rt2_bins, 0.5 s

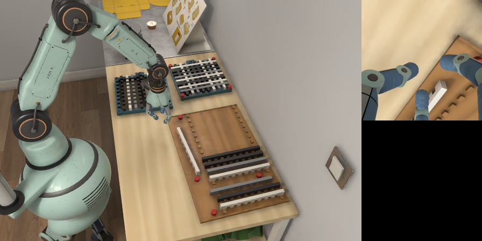R -259 -386 84, 1 0 -100, -68 -73 0, 37, tips 0 -13 147, 29 16 147, -29 17 147. Base. Camera -852 399 1073, 37 -59 -72, -85 -53 0

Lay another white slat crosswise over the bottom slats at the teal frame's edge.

0 41 155 125 128 127 136 187 128 128 128 128 128 128 128 128 128 128 128 128
